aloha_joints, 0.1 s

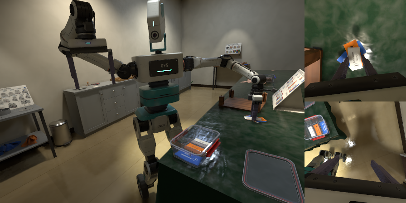R joints -3 119 27 100 -56 105 -157, 347 -413 377, 0 0 -100, 0 -100 0, 128. L joints 99 83 -121 89 91 -68 47, 382 542 17, 0 0 -100, 67 -75 0, 50. Torso joints 326. Base. Camera 970 -407 464, -89 33 -30, 37 93 -8
[1.720, 1.457, -2.109, 1.557, 1.592, -1.178, 0.820, 0.39, -0.054, 2.076, 0.475, 1.749, -0.980, 1.834, -2.743, 1.00, 0.326, 0.000, 0.000, 0.000]

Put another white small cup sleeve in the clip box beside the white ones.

[1.713, 1.455, -2.114, 1.554, 1.593, -1.167, 0.819, 0.36, -0.057, 2.080, 0.477, 1.748, -0.978, 1.833, -2.743, 1.00, 0.326, 0.000, 0.000, 0.000]
